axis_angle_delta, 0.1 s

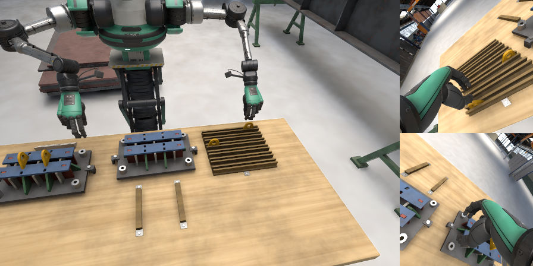R 537 -193 195, 0 -1 -100, 100 1 0, 52, tips 15 13 124, 24 80 125, 6 80 125, -10 40 66, -21 39 60. L 449 486 112, 5 -1 -100, -100 0 -5, 17, tips 15 -31 124, 23 -63 125, 6 -63 125, -10 -40 66, -22 -39 59. Base. Camera 1248 78 794, -71 17 -68, 19 98 4

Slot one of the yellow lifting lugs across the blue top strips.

right position: 0.0 0.0 0.0; thumb: 0.0 0.0 0.0; index: 0.0 0.0 0.0; middle: 0.0 0.0 0.0; ring: 0.0 0.0 -0.1; little: 0.0 0.0 0.0
left position: -1.0 2.8 -2.1; rotation: 1.00 -0.03 -0.01 0.7; gripper: 1.7; thumb: 0.0 0.0 0.0; index: 0.0 0.0 0.0; middle: 0.0 -0.1 0.0; ring: 0.0 0.0 0.0; little: 0.0 0.0 0.0
base: 0.0 0.0 0.0
